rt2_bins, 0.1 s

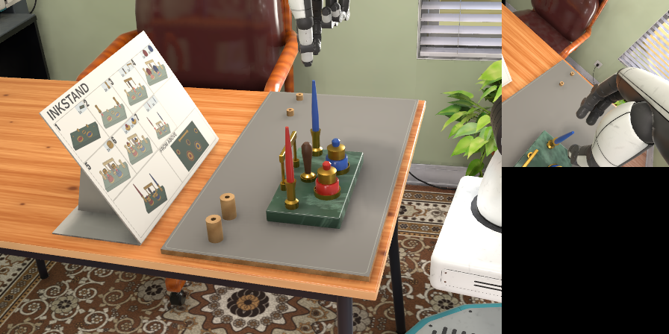R 470 -12 1018, 1 6 -100, 29 -96 -6, 46, tips 21 33 177, 34 100 178, 9 100 178, -14 57 94, -30 56 85. Camera -6 1199 1513, 40 -77 -50, -91 -41 -8

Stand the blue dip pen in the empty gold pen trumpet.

0 129 142 137 125 128 138 170 128 128 128 128 128 128 128 128 128 128 128 128 128 128 128
